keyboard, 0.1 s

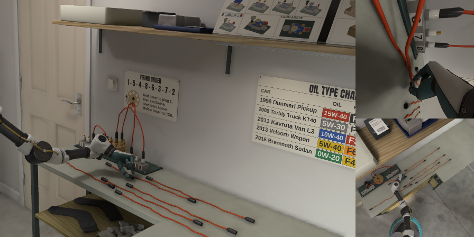R -186 771 1818, 43 66 -62, 82 -1 57, 4, tips 15 33 125, 16 59 126, 6 45 65, -10 41 58, -21 41 52. Base. Camera 1595, 2 25 97, 100 -6 0

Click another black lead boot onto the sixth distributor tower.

> x4 ring -1 2 -1
